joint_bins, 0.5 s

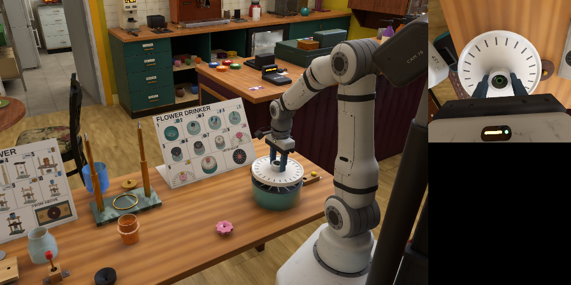R joints 25 6 129 1 45 -96, 397 -144 143, 0 0 -100, 95 -32 0, 47. Torso joints 394. Base. Camera -173 786 818, 61 -63 -48, -73 -69 -1

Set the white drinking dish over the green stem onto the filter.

128 129 129 128 125 127 87 128 128 128 128
